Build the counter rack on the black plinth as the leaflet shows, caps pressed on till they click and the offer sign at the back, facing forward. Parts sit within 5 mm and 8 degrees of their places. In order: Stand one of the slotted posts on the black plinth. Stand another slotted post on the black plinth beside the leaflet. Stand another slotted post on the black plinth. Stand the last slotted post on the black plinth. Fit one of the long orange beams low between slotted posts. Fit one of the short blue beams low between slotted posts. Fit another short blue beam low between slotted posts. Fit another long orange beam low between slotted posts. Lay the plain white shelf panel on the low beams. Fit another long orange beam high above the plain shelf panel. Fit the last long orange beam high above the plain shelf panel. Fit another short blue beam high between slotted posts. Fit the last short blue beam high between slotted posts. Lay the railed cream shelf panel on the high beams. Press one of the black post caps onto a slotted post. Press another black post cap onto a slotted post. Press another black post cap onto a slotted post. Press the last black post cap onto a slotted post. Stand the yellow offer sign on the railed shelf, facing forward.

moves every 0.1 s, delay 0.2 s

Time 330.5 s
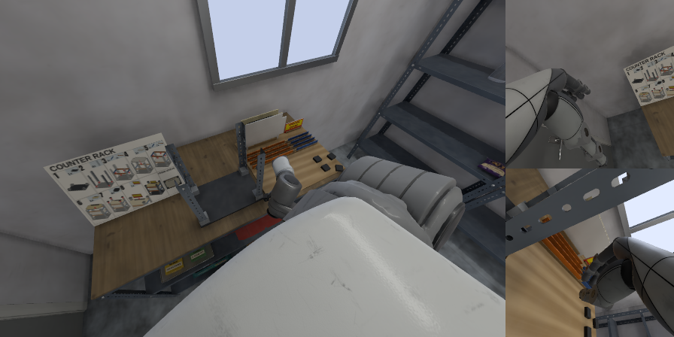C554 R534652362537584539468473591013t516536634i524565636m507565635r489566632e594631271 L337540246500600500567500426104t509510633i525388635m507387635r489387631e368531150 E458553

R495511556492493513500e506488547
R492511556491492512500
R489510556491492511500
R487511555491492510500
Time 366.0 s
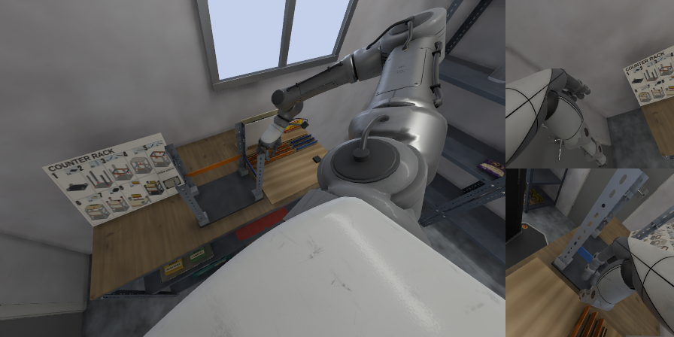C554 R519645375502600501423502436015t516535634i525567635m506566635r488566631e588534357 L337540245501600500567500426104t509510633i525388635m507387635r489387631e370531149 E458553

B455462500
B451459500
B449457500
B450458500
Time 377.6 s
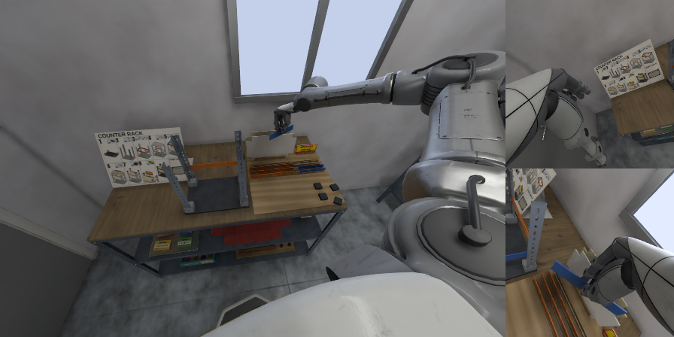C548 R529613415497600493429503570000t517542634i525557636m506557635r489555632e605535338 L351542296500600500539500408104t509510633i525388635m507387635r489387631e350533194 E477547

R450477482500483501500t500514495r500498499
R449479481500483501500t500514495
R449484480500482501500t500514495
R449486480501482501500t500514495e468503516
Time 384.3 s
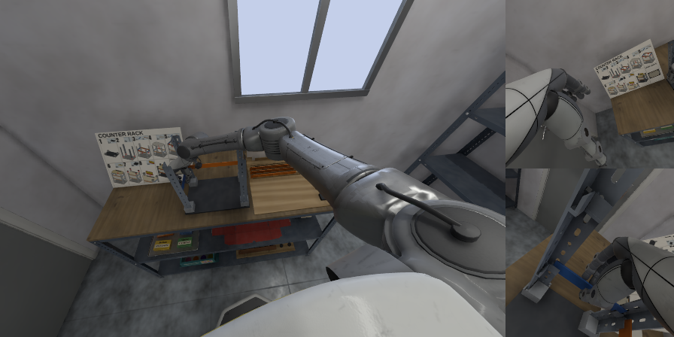C548 R417656372496600500402496481015t516535635i525567635m507566635r488566632e520574348 L351542296500600500539500408104t509510633i525388635m507387635r489387631e351533194 E477547

R512469499500501500500e514480508
R517474498499503500500e516480509
R527479496499505498500t500501500i500498500m500499500r501499500
R539480496499508497500
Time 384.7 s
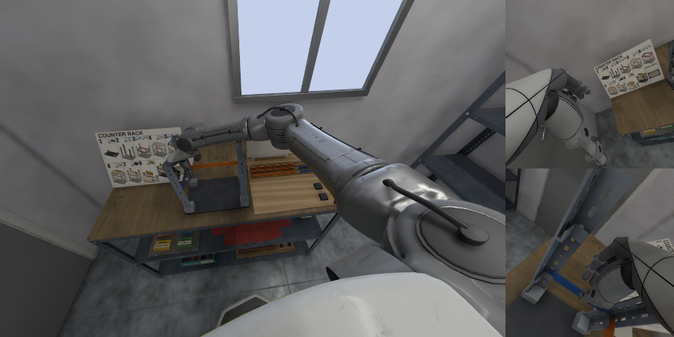C548 R419644372496600500402496481015t516535635i525567635m507566635r488566632e524566351 L351542296500600500539500408104t509510633i525388635m507387635r489387631e351533194 E477547

R549481497499511497500i500499500
R555481498498514496500
R557483500498515496500
R557485502498516496500e549481500
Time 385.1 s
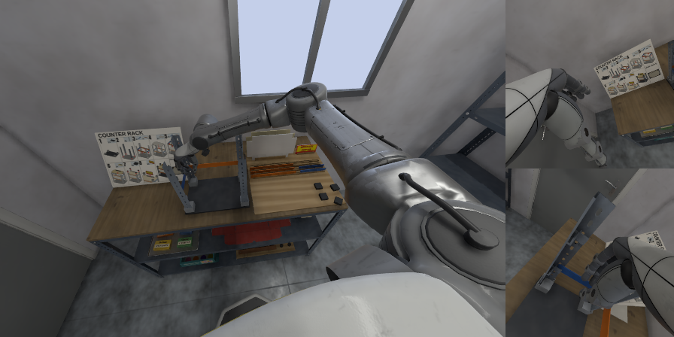C548 R431637371499600500401499490013t516536635i525565635m507565635r489566632e540554356 L351542296500600500539500408104t509510633i525388635m507387635r489387631e351533194 E477547

R558487504498517496500e548485497 Le499502505
R557488507498517496500e546488494
R558491509499518496500e547490491
R557489511499519496500e545491489
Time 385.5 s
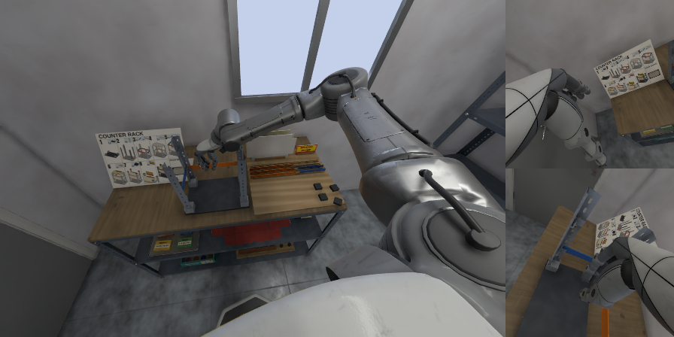C548 R456630372504600497401504515013t516536635i525565636m507565635r489565632e561546356 L351543296500600500539500408104t509510633i525388635m507387635r489387631e350533194 E477547

R558492512499519497500e543494487
R557493515500519497500e542493485
R557496517500520497500
R556497519500520498500
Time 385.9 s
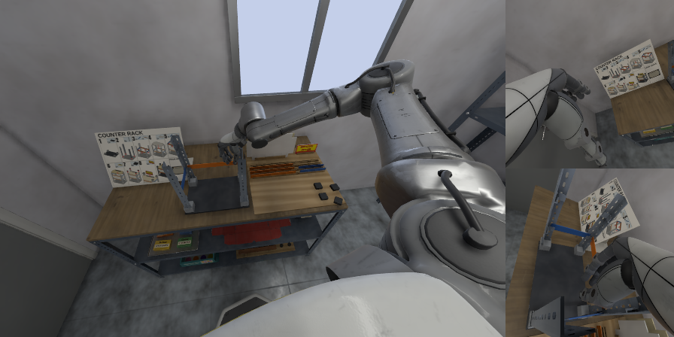C548 R479625377507600495409509540013t516536635i525565636m507565635r489565632e581542351 L351542296500600500539500408104t509510633i525388635m507387635r489387631e350532194 E477547

R555499521501520499500
R554504524502520499500
R551508527502519499500e522502487
R548513530502519500500e516505490
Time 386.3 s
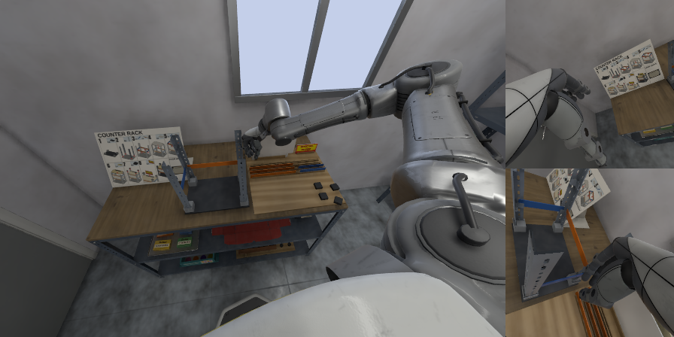C548 R499624383508599493422510561013t516536635i525565636m507565635r489565632e597540344 L351541296500600500539500408104t509510633i525388635m507387635r489387631e350532195 E477547

R542520533503519500500e509512495
R534529534503518501500
R525536535504517501500
R517543533504517501500
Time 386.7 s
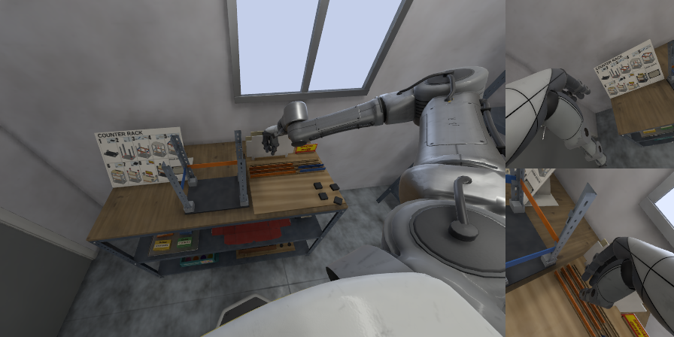C548 R521629397506600494445508583013t516536635i525565636m507565635r489565632e605543339 L351541296500600500539500408104t509510633i525388635m507387635r489387631e350533195 E477547

R509548530505516502500
R503550527505515502500
R500551523505513502500e477549506
R498550520505512502500e475548504
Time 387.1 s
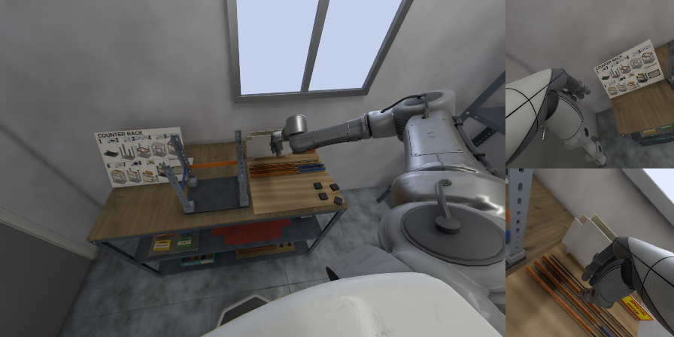C548 R529646411503600497466504594013t516536635i525565636m507565635r489565632e602556341 L351542296500600500539500408104t509510633i525388635m507387635r489387631e350533194 E477547

R498544516505510502500e477544501
R498535511504507502500e480535501
R498523507503504501500e486525499
R498510502502502501500e492514499
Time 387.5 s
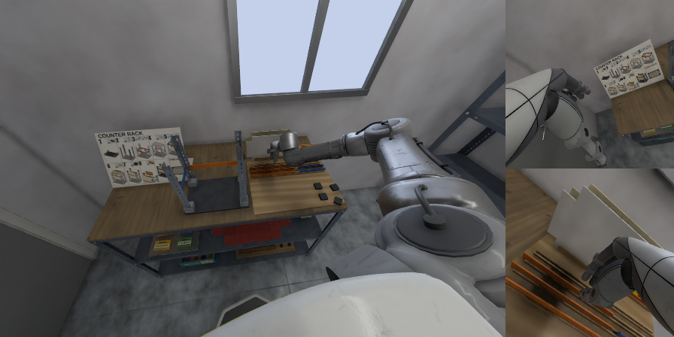C548 R529666421500600502482498598013t516536635i525565636m507565635r489565632e593575342 L351542296500600500539500408104t509510633i525388635m507387635r489387631e350532194 E477547

hold
R500499499
hold
R499504501
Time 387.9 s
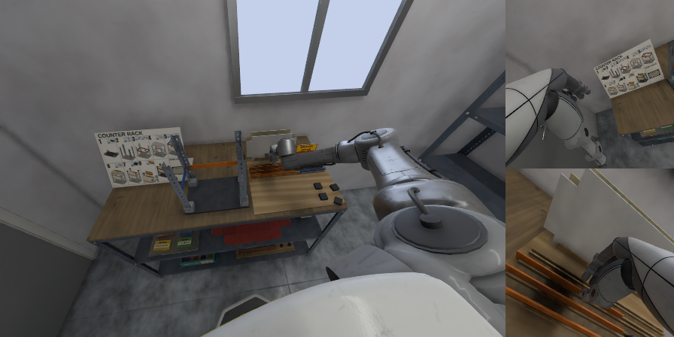C548 R528672423499600504487496599013t516536635i525565636m507565635r489565632e591580342 L351542296500600500539500408104t509510633i525388635m507387635r489387631e350532194 E477547

R497511505500499499500
R496517506
R498521506
R500521503501500500500
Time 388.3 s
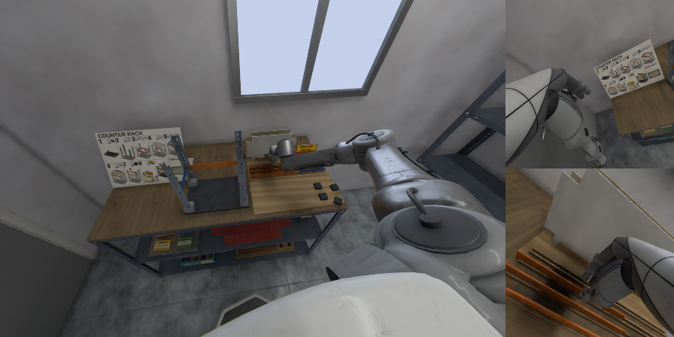C548 R527675424499600504486496599013t516536635i525565636m507565635r489565632e588582342 L351542296500600500539500408104t509510633i525388635m507387635r489387631e350532194 E477547

R501517500
R501511499
hold
hold
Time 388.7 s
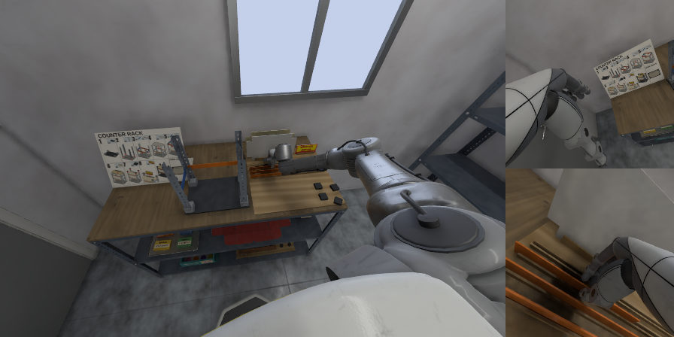C548 R527682426500600504486496599013t516536635i525565636m507565635r489565632e584589341 L351542296500600500539500408104t509510633i525388635m507387635r489387631e350532194 E477547

hold
Rt501504500i500496500m500496500r500496500
Rt501506500i500495500m500495500r500494500
Rt501506500i500494500m500495500
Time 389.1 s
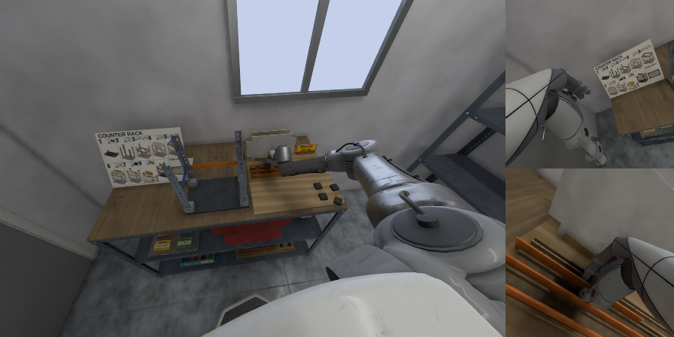C548 R527685426500600505486495599013t516536635i525565636m507565635r489565632e583590341 L351542296500600500539500408104t509510633i525388635m507387635r489387631e350532194 E477547

Rt501506500i500494500m500494500r500494500
Rt501505500i500494500m500495500r500495500
Rt501506498i499497499m500498499r500495500
Rt501513495i499495497m500497497r500497499
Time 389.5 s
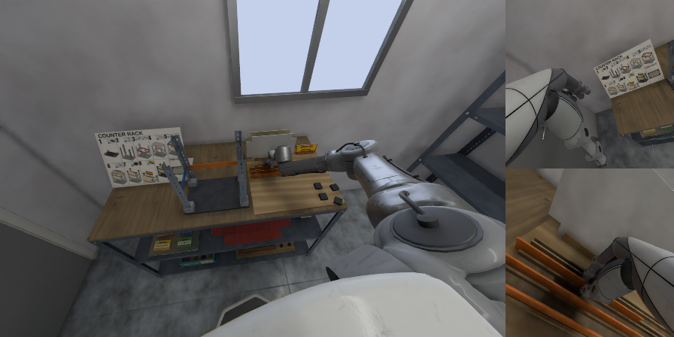C548 R527685426500600505486495599002t517542635i525559636m507560636r489559632e583590341 L351542296500600500539500408104t509510633i525388635m507387635r489387631e350532194 E477547

Rt502518492i498493496m499495496r500496498
Rt502517493
R501497499t502517494i498492497m500493497
R501492499t502517494
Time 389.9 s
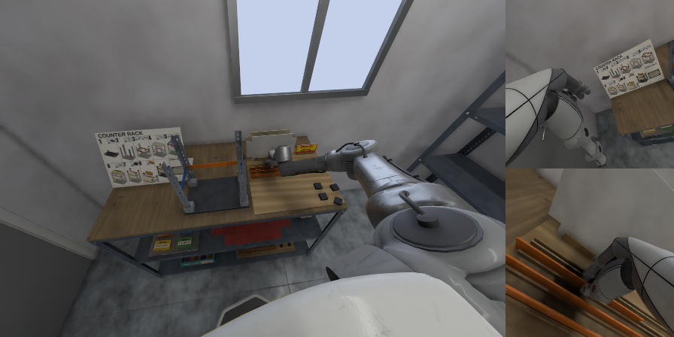C548 R527685426500600505486495599000t517543635i525558635m507559636r489558632e583590341 L351542296500600500539500408104t509510633i525388635m507387635r489387631e350532194 E477547

R501485499t501516494
R501477498t501517494i499492497m499496498e506482505
R500470495t501517494
R501467492t501517494
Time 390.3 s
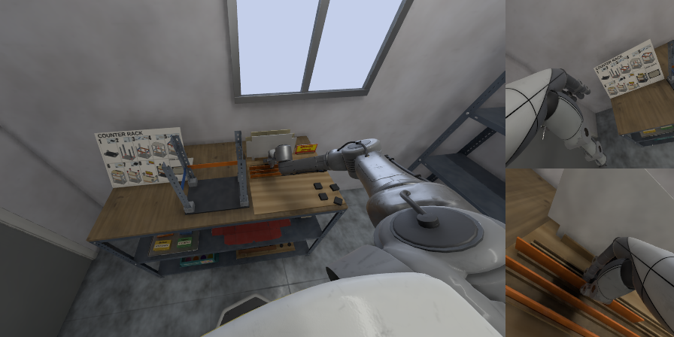C548 R527682426500600505485495599000t517543634i524557635m507557635r489557632e584588341 L351542296500600500539500408104t509510633i525388635m507387635r489387631e350532194 E477547

R502468490t501517494
R502476491t501517494
R501487494t501517494
R500496497t501517494
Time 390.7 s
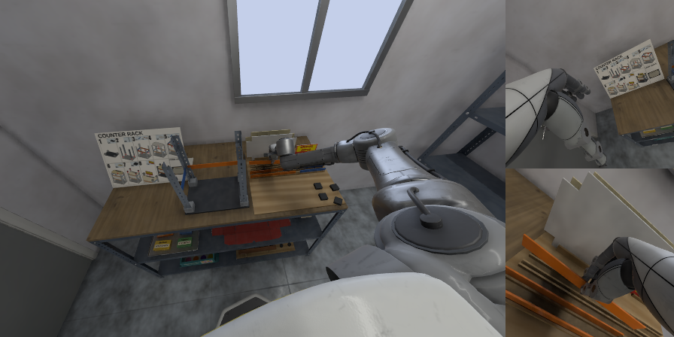C548 R527670423500600505486495599000t517543635i525558636m506557635r489555631e591580342 L351542296500600500539500408104t509510633i525388635m507387635r489387631e350532194 E477547

Rt501517494
Rt501517494
Rt501517494
R501498499t501516494i498490496
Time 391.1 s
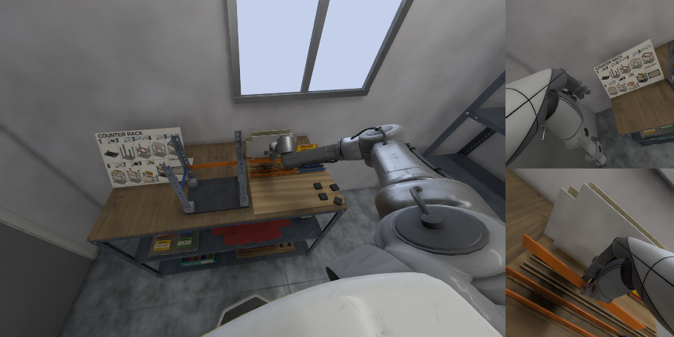C548 R527667422500600505486495599000t517543635i525558636m506557635r489555631e592577342 L351542296500600500539500408104t509510633i525388635m507387635r489387631e350532194 E477547

Rt501516494
R500499499t501517493
R500499499t501517494
Rt500516494m500497499
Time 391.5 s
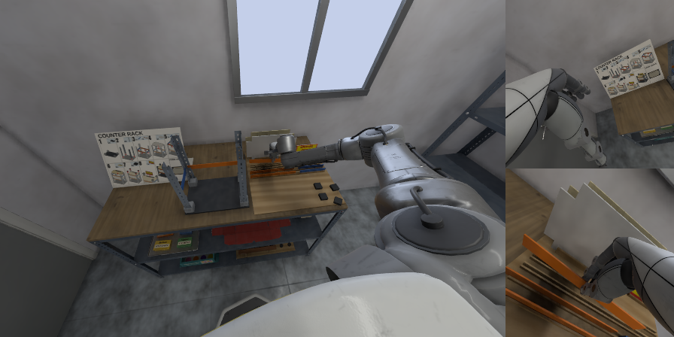C548 R527667422500600505486495599000t517543635i524558636m506557635r489555631e592577342 L351542296500600500539500408104t509510633i525388635m507387635r489387631e350532194 E477547

Rt500516494
R501496499t500517494
R501486498t500517493
R500473498t500517494
R500460497t500516494e507472504
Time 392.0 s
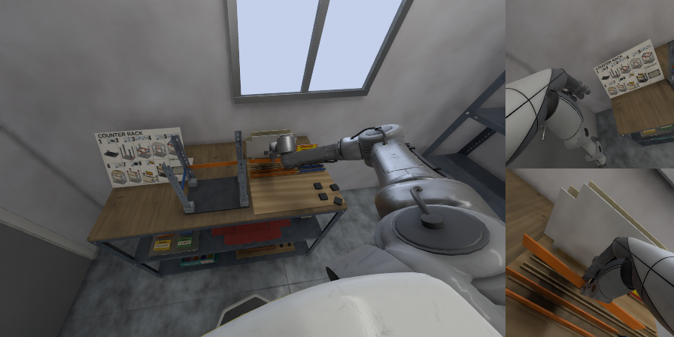C548 R527667422500600505486495599000t517543635i524558636m506557635r489555631e592577342 L351542296500600500539500408104t509510633i525388635m507387635r489387631e350532194 E477547

R499450495t500516494e508466504
R498444493t500517494e510463502
R497441491499501501500t500517494e511464499
R496442489498503504500t500516494e512466496
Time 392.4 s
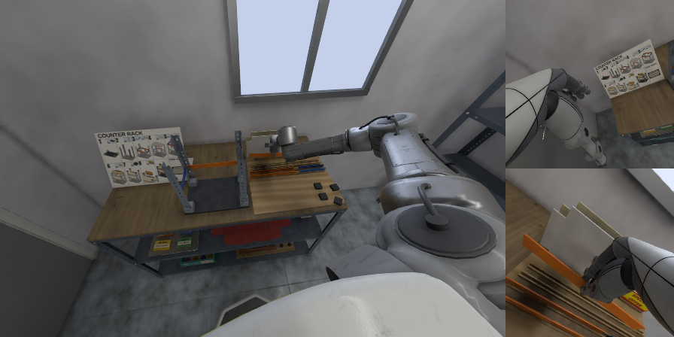C548 R527653421500600505486495599000t517543635i524558636m506557635r489555631e596567343 L351542296500600500539500408104t509510633i525388635m507387635r489387631e350532194 E477547

R495441487497505508500t500516493e512468495
R493443484496507510500t500516493e511470493
R490445481496507511500t500516494e508472494
R484449477496506510500t499516494e506477495 Le498505505
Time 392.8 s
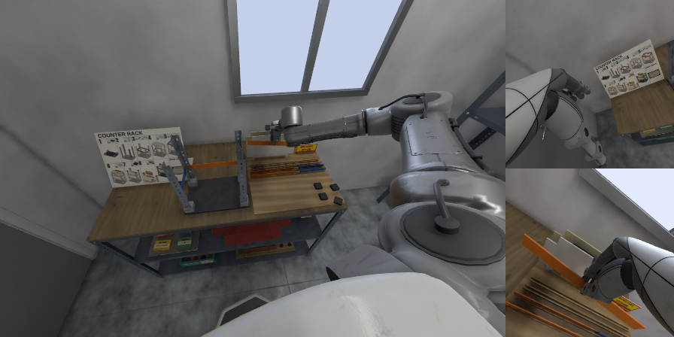C548 R526632418496600504489495599000t517543635i524558636m506557635r489555631e602553341 L351542296500600500539500408104t509510633i525388635m507387635r489387631e350532194 E477547

R478455473496505509500t499516494e503482497
R471466470496504508500t499517494e495488502
R465475468497503507500t499517494
R459489466498501505500t499517494
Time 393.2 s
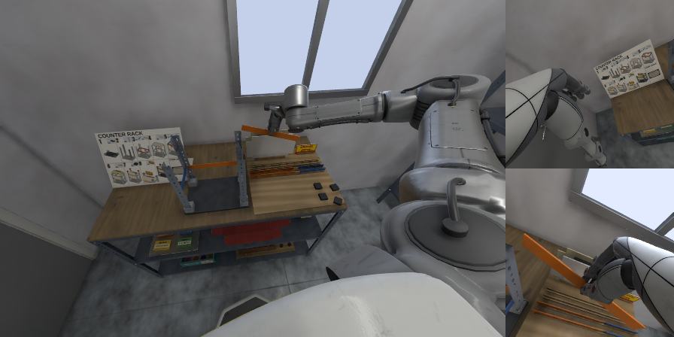C548 R520612410482598501498499600000t517543634i524558636m506557635r489555631e606544338 L351542296500600500539500408104t509510633i525388635m507387635r489387631e350533194 E477547

R455499466t499516494
R453510468499497500500t499516494
R453516470500495498500t499516494e463517521
R454521472501494496500t499516494e458518522
